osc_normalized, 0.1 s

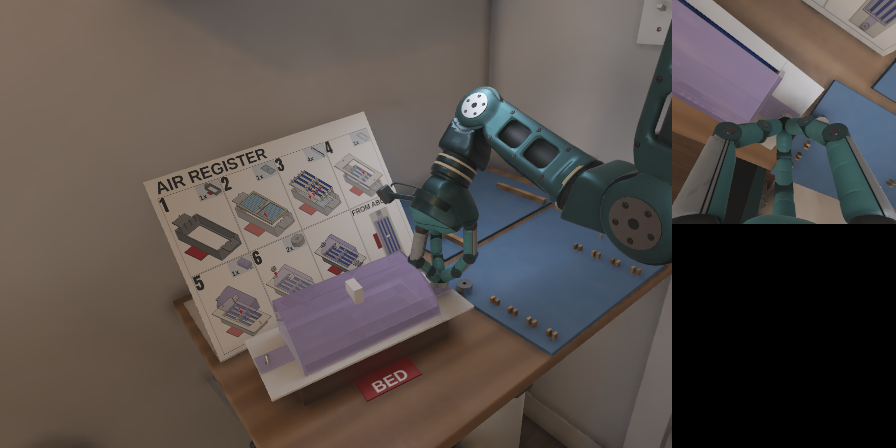R 354 95 82, 0 6 -100, 16 -99 -6, 4, tips 0 -12 149, 10 6 150, -6 4 150. Base. Camera -157 422 525, 83 -27 -49, -37 -92 -12

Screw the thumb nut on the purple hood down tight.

[0.001, 0.000, 0.002, 0.000, 0.000, 0.000, 1.00, 0.000, 0.069, -0.038, -0.084, -0.047, -0.064, 0.082, -0.047, -0.066, 0.000, 0.000, 0.000]
